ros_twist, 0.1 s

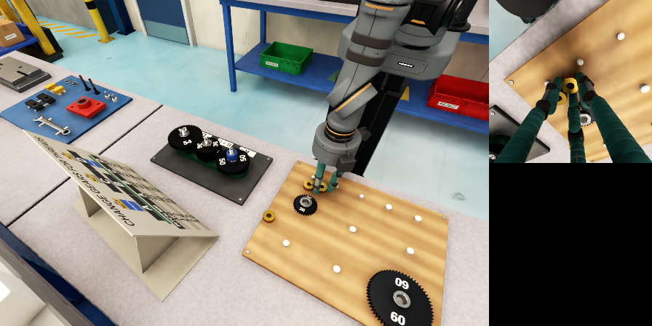R 493 53 849, 0 0 -100, -24 97 0, 30. Base. Camera 947 140 1436, -52 -41 -75, -58 81 -5

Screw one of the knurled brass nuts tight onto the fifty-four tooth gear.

twist: {linear: {x: 0.000, y: -0.001, z: 0.059}, angular: {x: 0.00, y: 0.00, z: 0.21}}
gripper: {position: 0.022}
cmd_vel: {linear: {x: 0.000, y: 0.000}, angular: {z: 0.00}}
